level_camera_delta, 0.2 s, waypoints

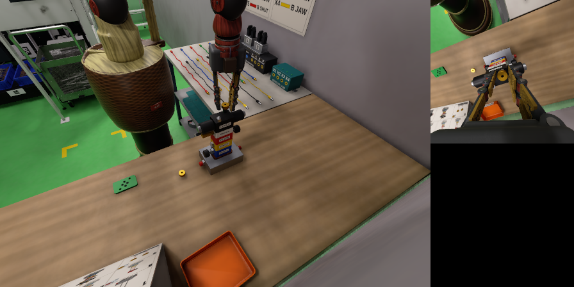R 31 380 521, 1 100 -1, 98 0 19, 31. Base. Camera 650, 0 74 67, 100 0 0

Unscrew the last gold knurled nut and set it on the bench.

R500500499501560500500 B500500500
